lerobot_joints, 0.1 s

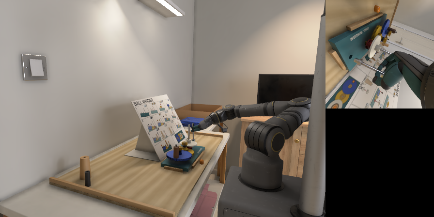R joints 129 72 87 117 -6 45 -155, 392 -245 111, 87 -15 -47, 17 99 0, 0, tips 15 29 90, 16 45 92, 5 37 55. Torso joints 440. Base. Camera 82 794 391, 41 -90 -15, -91 -42 1
{"j1.pos": 129.5, "j2.pos": 72.1, "j3.pos": 86.8, "j4.pos": 116.9, "j5.pos": -6.0, "j6.pos": 44.7, "j7.pos": -155.1, "grip.pos": 0, "thumb_x.pos": 14.9, "thumb_y.pos": 29.0, "thumb_z.pos": 90.1, "index_x.pos": 15.6, "index_y.pos": 45.1, "index_z.pos": 91.9, "middle_x.pos": 5.4, "middle_y.pos": 36.7, "middle_z.pos": 54.7, "t1.pos": 439.7, "forward.pos": 0.0, "left.pos": 0.0, "turn_left.pos": 0.0}

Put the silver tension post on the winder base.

{"j1.pos": 129.5, "j2.pos": 73.7, "j3.pos": 86.0, "j4.pos": 117.0, "j5.pos": -6.1, "j6.pos": 44.5, "j7.pos": -156.0, "grip.pos": 0, "thumb_x.pos": 15.3, "thumb_y.pos": 31.7, "thumb_z.pos": 88.9, "index_x.pos": 16.7, "index_y.pos": 41.6, "index_z.pos": 89.4, "middle_x.pos": 5.4, "middle_y.pos": 36.8, "middle_z.pos": 54.6, "t1.pos": 439.7, "forward.pos": 0.0, "left.pos": 0.0, "turn_left.pos": 0.0}
